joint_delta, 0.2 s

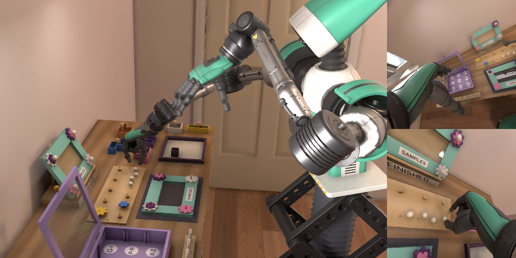R joints 65 52 -71 99 32 -79 83, 574 -267 847, 2 0 -100, 84 -54 2, 13, tips 15 27 124, 15 67 126, 6 43 74, -10 41 65, -21 39 59. L joints 110 49 -63 122 81 -105 68, 419 125 1188, 0 0 -100, -100 0 0, 96, tips 15 12 123, 21 -106 124, 4 -106 125, -13 -107 122, -28 -104 102. Torso joints 251. Camera 616 1190 1617, -15 -90 -41, -99 15 2

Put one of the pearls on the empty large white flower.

R495491498491490494514500t500499500i500500500m500500500r500499501l500499500
